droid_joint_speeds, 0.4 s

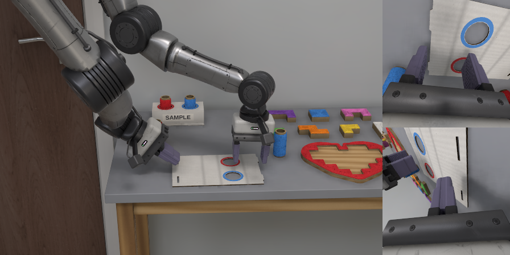R joints 34 -5 -123 68 -17 -75 30, 314 100 40, 78 14 -62, -61 -11 -79, 0. L joints 22 -3 -14 52 4 -78 114, 497 133 39, -6 -1 -100, -98 -18 6, 58. Torso joints 583. Base. Camera 545 -1085 685, -14 89 -42, 99 15 -1

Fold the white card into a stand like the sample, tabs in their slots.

[-0.11, -0.08, -0.01, -0.32, -0.07, 0.18, 0.09, 1.00, 0.07, -0.03, 0.01, -0.33, -0.01, 0.26, -0.01, 0.54, 0.000, 0.000, 0.000, 0.000]
